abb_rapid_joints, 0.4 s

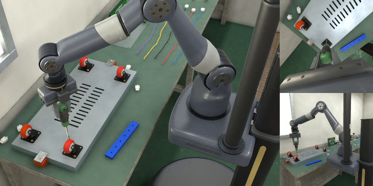R joints -36 41 68 0 70 -115, 484 313 184, 0 0 -100, -47 -88 0, 31. Torso joints 582. Base. Camera -57 944 1049, 27 -66 -70, -92 -39 0
MoveAbsJ [-36.4,41.5,68.4,0.0,69.8,-115.3], vmax, fine, tool0;
g_MoveTo 31.0;
Set_torso [582.3];
Set_base [0.0,0.0,0.0];

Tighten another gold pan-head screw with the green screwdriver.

MoveAbsJ [-36.4,41.8,69.0,-0.1,69.0,-87.2], vmax, fine, tool0;
g_MoveTo 21.2;
